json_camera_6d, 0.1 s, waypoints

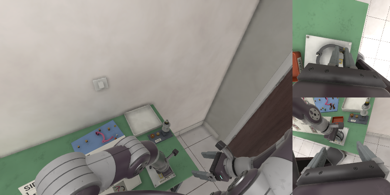R 236 289 616, -55 29 79, 62 -49 61, 94. L 121 405 795, 31 58 75, 43 62 -65, 17. Base. Camera 893, 0 -72 -70
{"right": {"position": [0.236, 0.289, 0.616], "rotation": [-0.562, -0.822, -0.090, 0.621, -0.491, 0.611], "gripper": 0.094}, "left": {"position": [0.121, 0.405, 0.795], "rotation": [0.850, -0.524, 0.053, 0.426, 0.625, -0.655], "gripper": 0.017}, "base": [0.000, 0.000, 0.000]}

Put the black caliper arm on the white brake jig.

{"right": {"position": [0.236, 0.289, 0.617], "rotation": [-0.562, -0.822, -0.090, 0.621, -0.491, 0.611], "gripper": 0.094}, "left": {"position": [0.121, 0.406, 0.796], "rotation": [0.849, -0.526, 0.047, 0.423, 0.624, -0.657], "gripper": 0.000}, "base": [0.000, 0.000, 0.000]}
